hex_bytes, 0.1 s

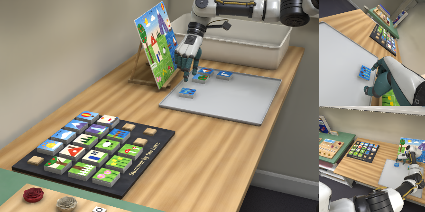R 126 617 1607, 0 100 0, -46 0 -89, 35, tips 15 12 124, 15 82 126, 7 43 74, -10 40 66, -22 39 60. Base. Camera 686, 1 42 91, 100 -3 0

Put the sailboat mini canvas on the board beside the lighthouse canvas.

8038067FD800800800A1680080080080080080080080080080080080080080080077174D80F
